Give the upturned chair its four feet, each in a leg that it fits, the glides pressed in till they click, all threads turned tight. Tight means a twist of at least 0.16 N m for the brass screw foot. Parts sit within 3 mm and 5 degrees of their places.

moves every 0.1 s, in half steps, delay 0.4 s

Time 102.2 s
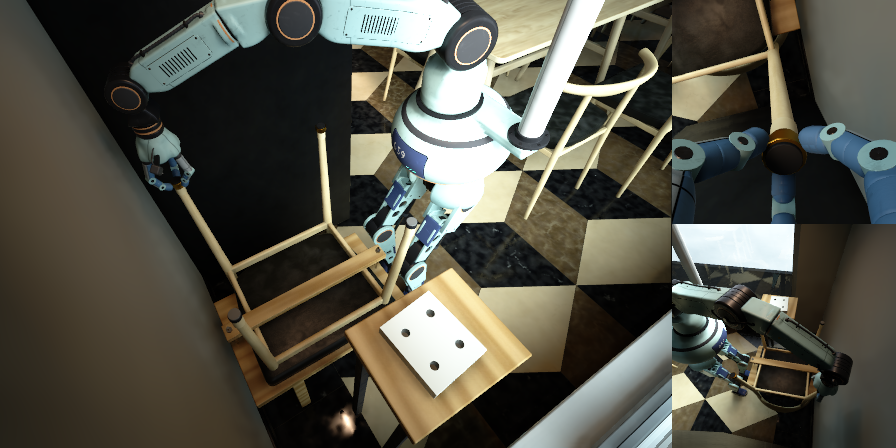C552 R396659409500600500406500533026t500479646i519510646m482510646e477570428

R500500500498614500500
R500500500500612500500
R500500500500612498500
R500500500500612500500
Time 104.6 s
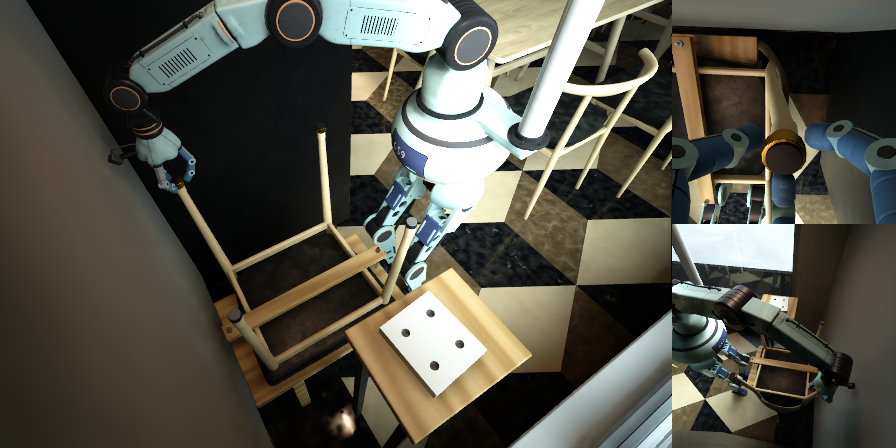C552 R396659409501600500484500599036t500474646i523513647m478513647e477570428

R500500502500388500500
R500500502500388500500
R500500500500388500500
R500500500500388502500
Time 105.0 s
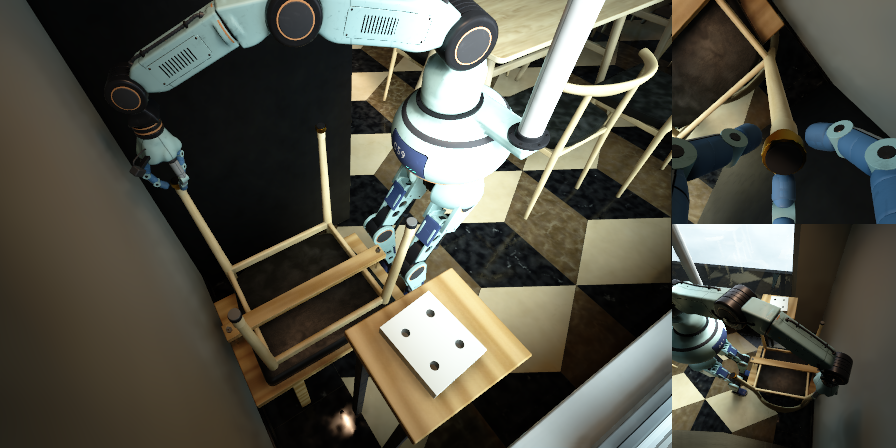C552 R396659409500600500416500554036t500474646i523513647m477513647e477570428

R500500500500388502500
R500500500502388500500
R500500500502390500500
R500500498500388500500
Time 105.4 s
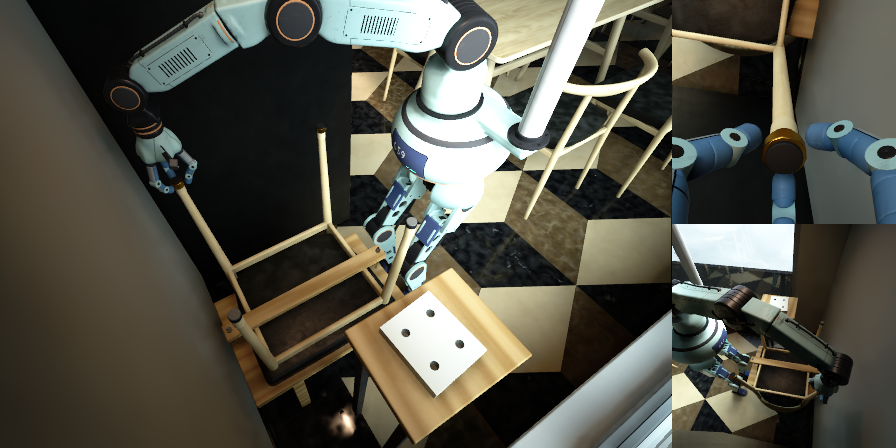C552 R396659409500600499404500473036t500474646i523513647m477513647e477570429

R500500500500388500500
R500502500500386502500
R500500500500388502500
R500500500500388500500
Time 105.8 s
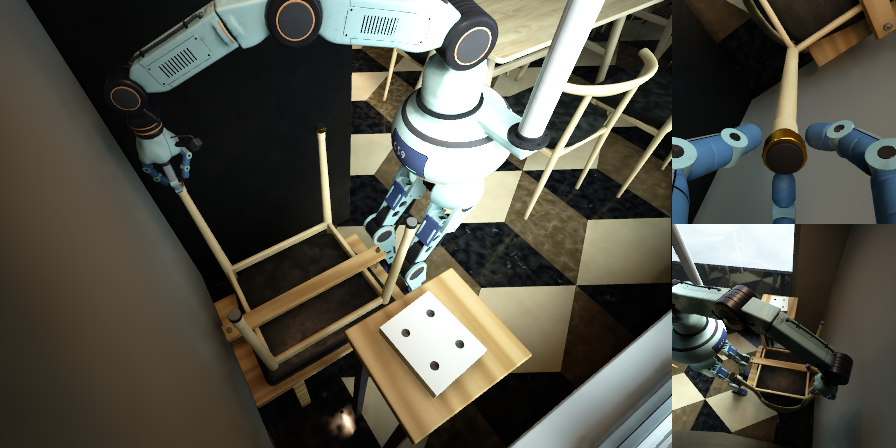C552 R396659409500600500455500411036t500473646i523513647m477513647e477570429

R500500500502388500500
R500500500502388500500
R500498500500388502500
R500500500500388500500
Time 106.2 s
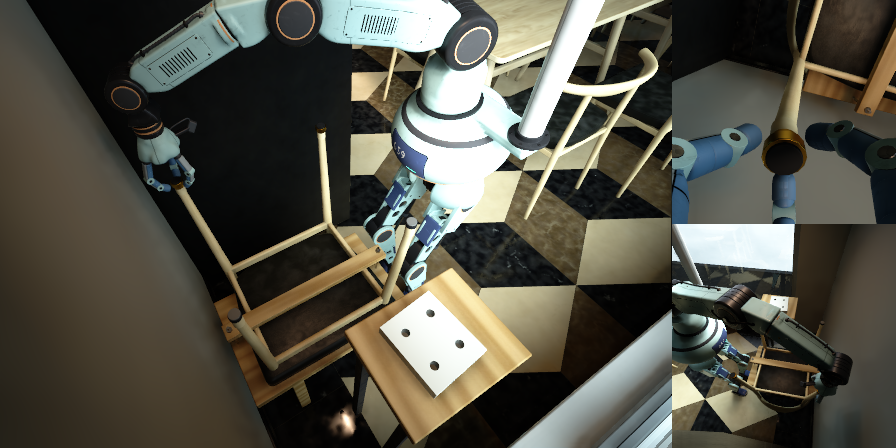C552 R396659409500600500537499407036t500473646i523513647m477513647e477570429

R500500500500396500500
R500502500500434500500
hold
R500500500500496500500
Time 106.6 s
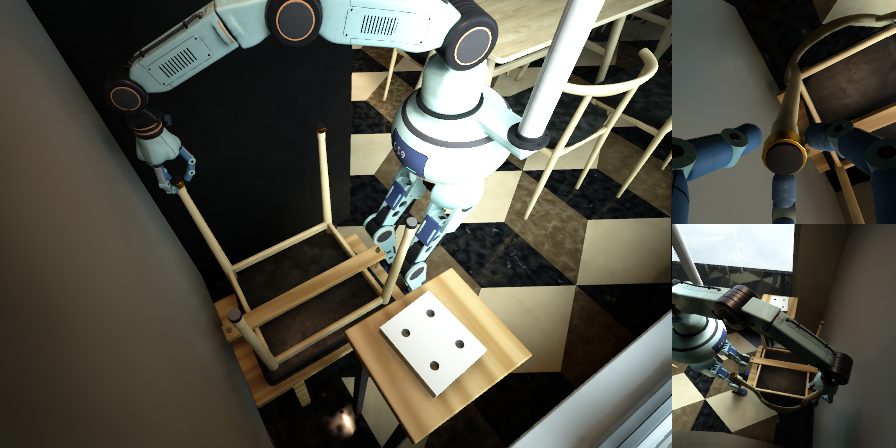C552 R396659409500600500594500465036t500473646i523513647m477513647e477570428

hold
hold
R500500500500504500500t500505500i495497500m505498500
R500500500500508500500
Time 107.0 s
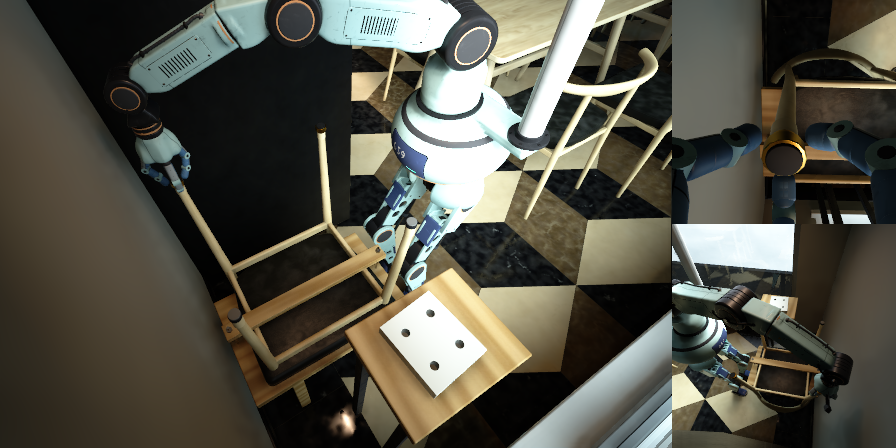C552 R396659409501600500600499504036t500473646i523513647m477513647e477570428

R500500500500510500500t500505500i495497500m504497500
R500500500500516500500t500505500i498499499m500499500
R500500500500552500500t500505498i492496496m507495497
R500500500500590500500t500510495i484492492m515491492
R500500500500608500500
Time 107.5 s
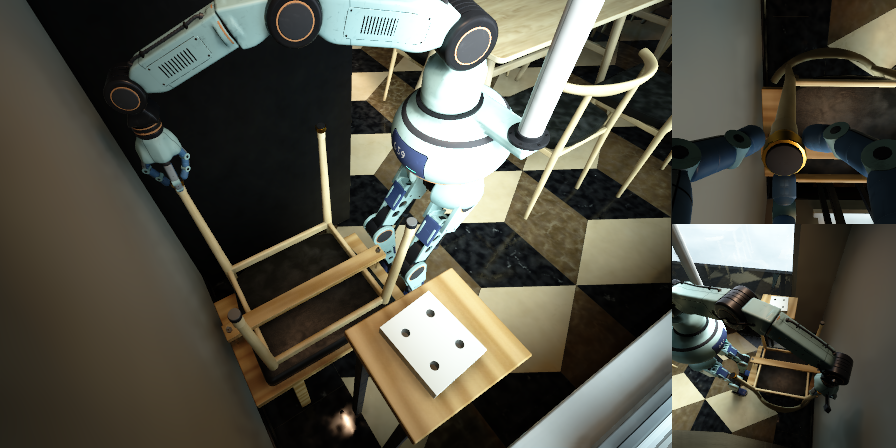C552 R396659409501600500600499502030t500477647i520511647m480512647e477570428

R500500500500610500500t500511495i483492492m516491492
R500500500500612500500t500512495i481491491m517489491
R500498500500612500500t500513494i479490489m518488490
R500498500498612500500
